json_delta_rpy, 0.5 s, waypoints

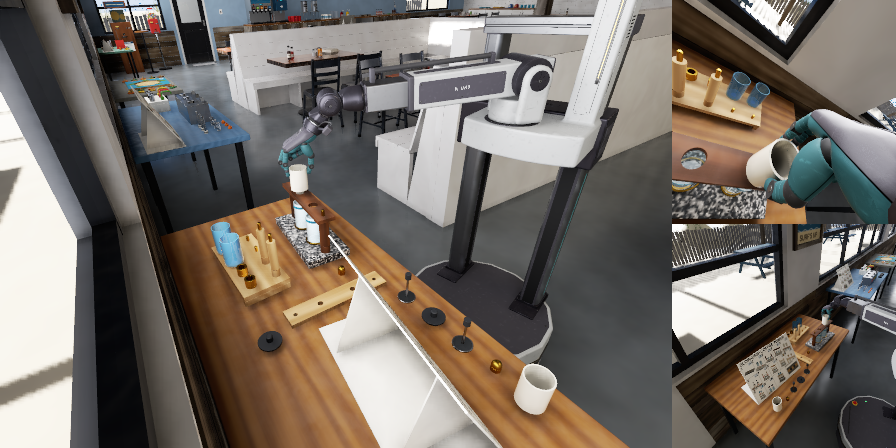R 594 -425 230, -3 -2 -100, 77 -64 -1, 49, tips 15 15 122, 24 79 123, 6 78 123, -8 28 65, -17 31 57. Base. Camera 1251 397 683, -60 -60 -53, -69 72 -4

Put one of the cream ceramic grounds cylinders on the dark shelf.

{"arm": {"position": {"x": -0.6, "y": 0.2, "z": -11.5}, "rotation": {"roll": 0.1, "pitch": 0.0, "yaw": -0.1}, "grip": 0.36, "thumb": {"thumb_x": -0.3, "thumb_y": 4.5, "thumb_z": -0.7}, "index": {"index_x": -0.1, "index_y": -1.5, "index_z": 0.2}, "middle": {"middle_x": 0.4, "middle_y": -2.9, "middle_z": -0.5}, "little": {"little_x": 0.8, "little_y": 0.2, "little_z": 1.2}}, "base": {"forward": -0.2, "left": 0.1, "turn_left": 0.0}}
